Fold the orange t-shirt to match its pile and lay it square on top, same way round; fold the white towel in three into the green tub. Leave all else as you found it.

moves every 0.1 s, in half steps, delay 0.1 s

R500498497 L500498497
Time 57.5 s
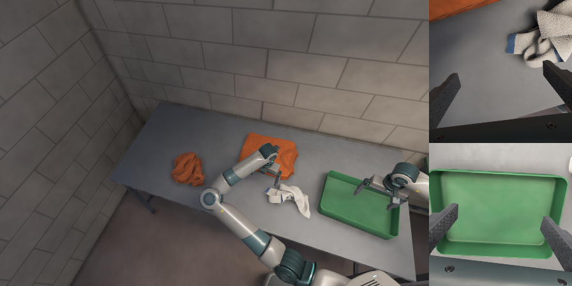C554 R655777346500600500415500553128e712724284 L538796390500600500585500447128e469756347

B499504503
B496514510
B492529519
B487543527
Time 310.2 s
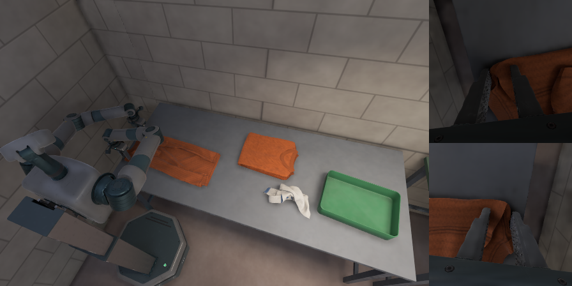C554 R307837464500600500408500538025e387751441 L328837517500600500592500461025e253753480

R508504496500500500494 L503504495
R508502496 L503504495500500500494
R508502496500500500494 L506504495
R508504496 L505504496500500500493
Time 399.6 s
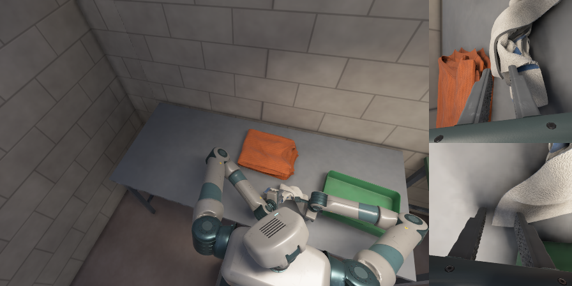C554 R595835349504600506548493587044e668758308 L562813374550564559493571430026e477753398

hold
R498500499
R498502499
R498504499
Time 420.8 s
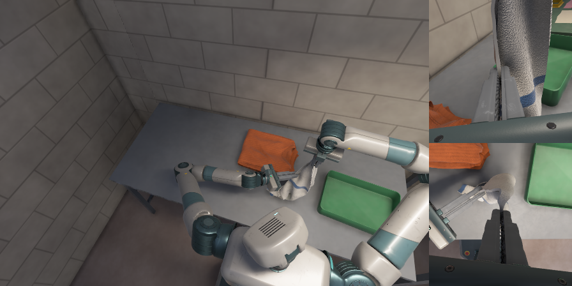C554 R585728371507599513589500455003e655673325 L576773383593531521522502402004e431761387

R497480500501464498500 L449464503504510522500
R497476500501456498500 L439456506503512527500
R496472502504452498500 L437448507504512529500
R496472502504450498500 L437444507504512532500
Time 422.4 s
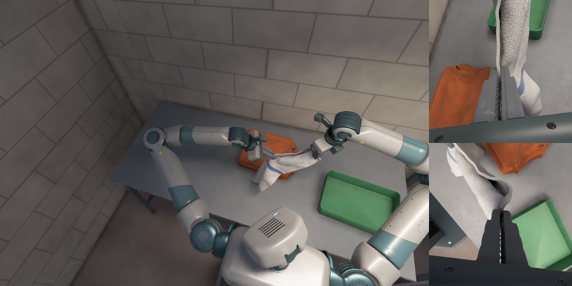C554 R583714374495598519586495551003e658677324 L544734390561579505491514401004e419690389

R499472502504450498500e502484490 L480418498504514532500
R499472502501450498500e500482490 L481418499504514532500
R497472500501448498500 L484420499504512532500
R496474502504448498500 L484420499504512532500
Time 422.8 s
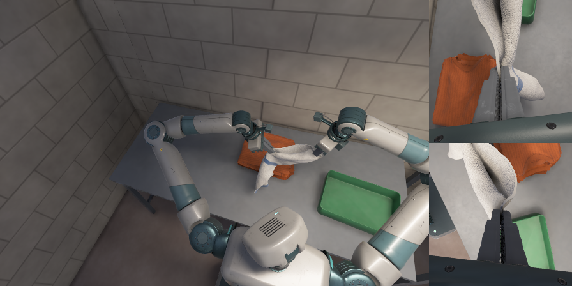C554 R583710374491598519572493569003e658675323 L542724390549587503483513402004e426678388

R496472502504448498500 L486422500505512531500
R497474500504450498500e496496502 L487424498505512531500
R497476500502454497500e496486495 L488428496505512528500
R497476500501458498500e496484495 L489436495504512525500
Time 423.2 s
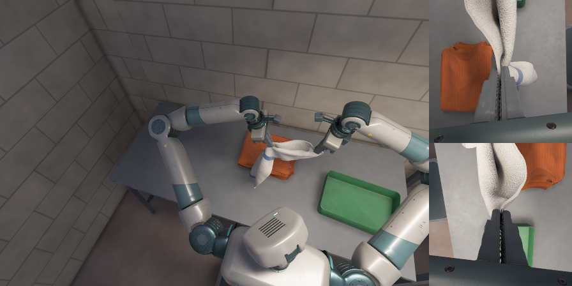C554 R583706375487598517550492586003e657674323 L539712391534594503474512404003e435668387

R498480499501466498500 L491448496502510521500
R498486499501476498500 L492462497503506517500
R498492499503484500500 L496476499
hold
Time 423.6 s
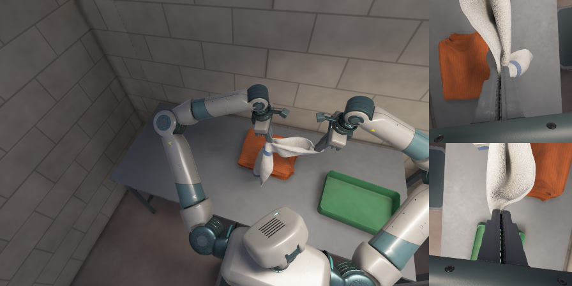C554 R582704375485598515535490593003e657673323 L538705390524597503469510406003e441662386

hold
hold
hold
hold
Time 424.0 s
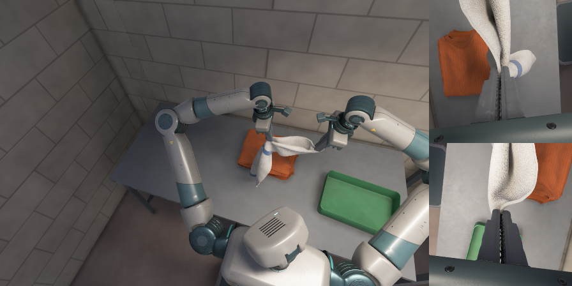C554 R582703375485598516532490594003e657673323 L538704391522597503468510406003e442662386

hold
hold
hold
hold
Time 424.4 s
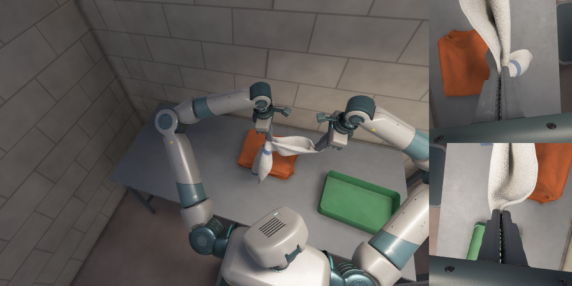C554 R582703375485598516532490594003e657673323 L538704391522597503468510406003e442662386

R500498497
hold
hold
hold
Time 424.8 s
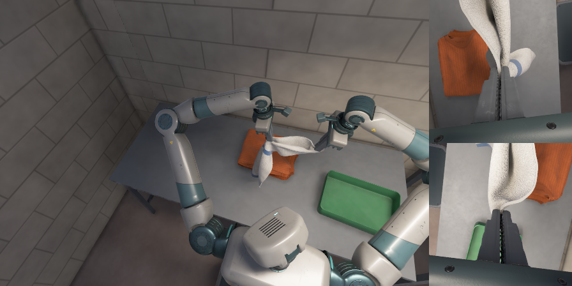C554 R582703375485598516532490594003e657673323 L538704391522597503468510406003e442662386

hold
hold
hold
hold
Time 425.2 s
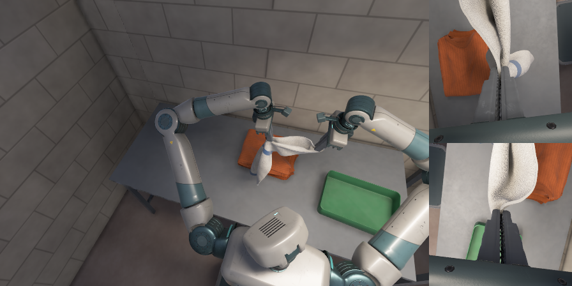C554 R582703375485598516532490594003e657673323 L538704391522597503468510406003e442662386

hold
hold
hold
hold
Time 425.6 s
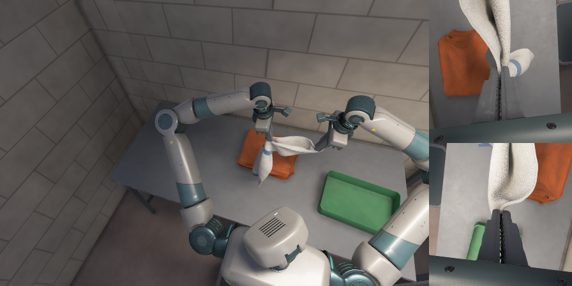C554 R582703375485598516532490594003e657673323 L538704391522597503468510406003e442662386

hold
hold
hold
hold
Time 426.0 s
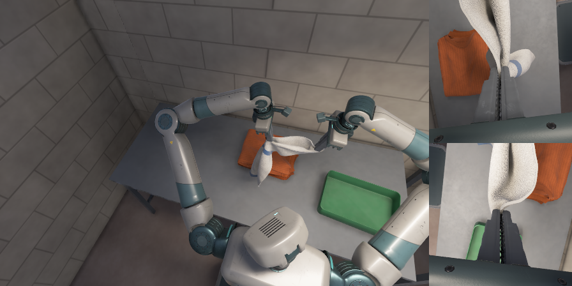C554 R582703375485598516532490594003e657673323 L538704391522597503468510406003e442662386

hold
hold
hold
hold
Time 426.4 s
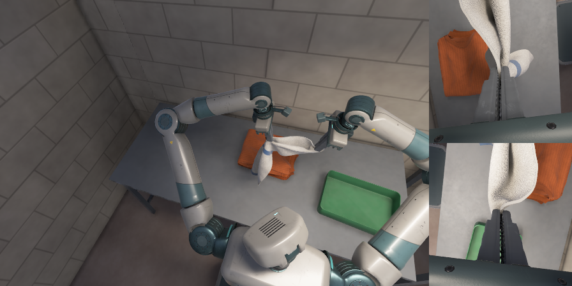C554 R582703375485598516532490594003e657673323 L538704391522597503468510406003e442662386

hold
hold
hold
hold
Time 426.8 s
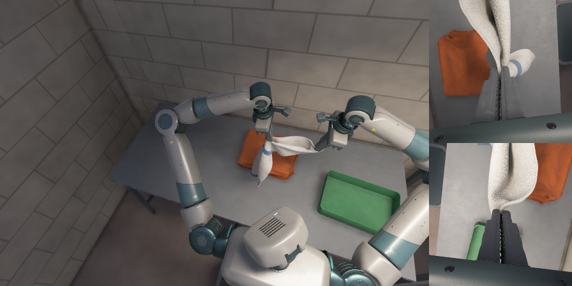C554 R582703375485598516532490594003e657673323 L538704391522597503468510406003e442662386

L494498498
L490498500
L487498501
L486498502
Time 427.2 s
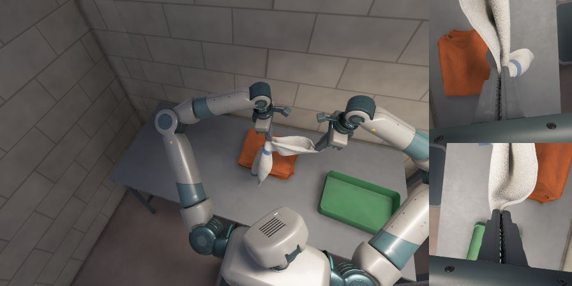C554 R582703375485598516532490594003e657673323 L537704391522597503468510406003e441662386

L484498501
L484498501
L484498501
L486498502
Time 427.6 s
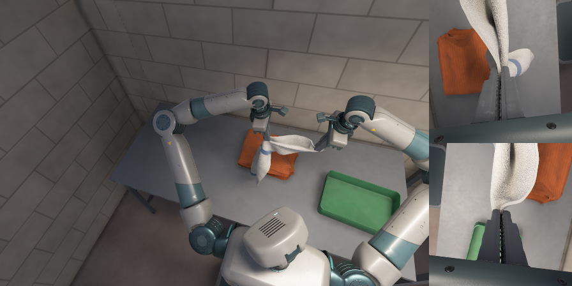C554 R582703375485598516532490594003e657673323 L535704392522597503468510406003e439663385

L486498502
R500498497498500499500 L485498504
L483498503
L484498501
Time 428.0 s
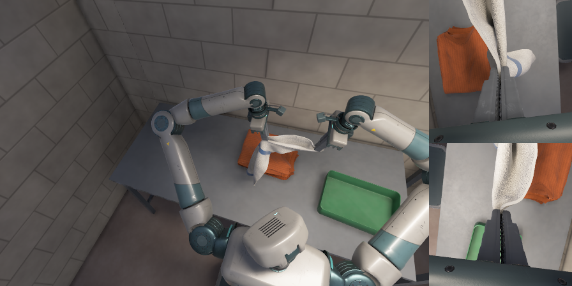C554 R582703375485598516532490594003e657673323 L533704392522597503468510406003e437664385

hold
L494498498
hold
hold
